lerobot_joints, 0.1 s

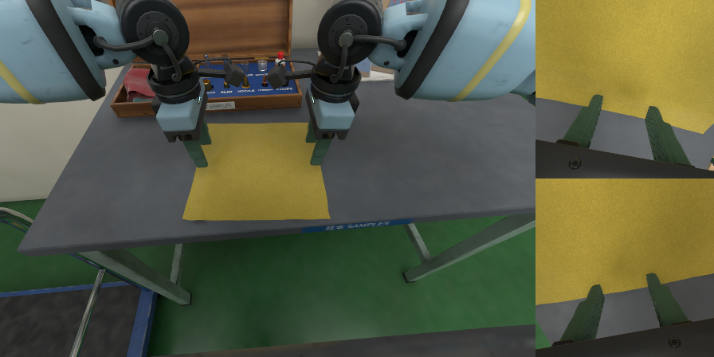R joints 132 31 -90 98 -83 90 -21, 535 -116 38, 1 5 -100, 100 -2 0, 50. L joints 138 27 -97 94 -78 85 -26, 541 97 41, -1 -6 -100, -100 3 1, 50. Torso joints 260. Base. Head -4 53. Camera 231 -5 352, 60 -4 -80, -7 -100 0
{"right_j1.pos": 132.3, "right_j2.pos": 30.9, "right_j3.pos": -90.1, "right_j4.pos": 97.9, "right_j5.pos": -83.4, "right_j6.pos": 89.8, "right_j7.pos": -21.5, "right_grip.pos": 45, "left_j1.pos": 137.7, "left_j2.pos": 27.2, "left_j3.pos": -97.0, "left_j4.pos": 94.2, "left_j5.pos": -77.9, "left_j6.pos": 85.0, "left_j7.pos": -25.8, "left_grip.pos": 45, "t1.pos": 260.3, "forward.pos": 0.0, "left.pos": 0.0, "turn_left.pos": 0.0, "pan.pos": -4.0, "tilt.pos": 53.1}

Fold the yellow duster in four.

{"right_j1.pos": 131.2, "right_j2.pos": 31.1, "right_j3.pos": -90.6, "right_j4.pos": 99.1, "right_j5.pos": -84.5, "right_j6.pos": 88.5, "right_j7.pos": -19.5, "right_grip.pos": 45, "left_j1.pos": 136.3, "left_j2.pos": 27.4, "left_j3.pos": -97.6, "left_j4.pos": 94.0, "left_j5.pos": -79.2, "left_j6.pos": 84.0, "left_j7.pos": -27.0, "left_grip.pos": 45, "t1.pos": 260.3, "forward.pos": -0.2, "left.pos": 0.0, "turn_left.pos": 0.0, "pan.pos": -4.0, "tilt.pos": 53.1}
